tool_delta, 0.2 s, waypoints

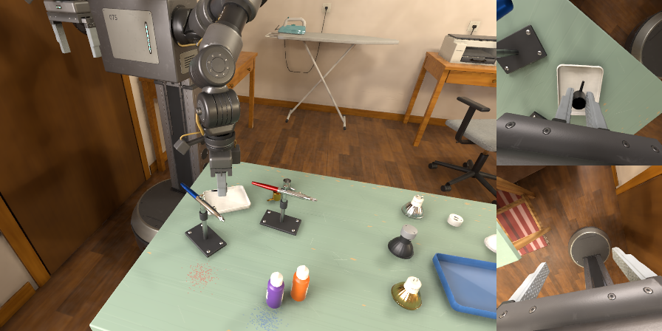R -467 166 821, 0 100 0, -92 0 39, 110. L -57 424 538, 0 100 0, -11 0 99, 21. Camera 1292, 1 55 83, 100 -2 0

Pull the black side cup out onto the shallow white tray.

R500500500 L500502512500500503479
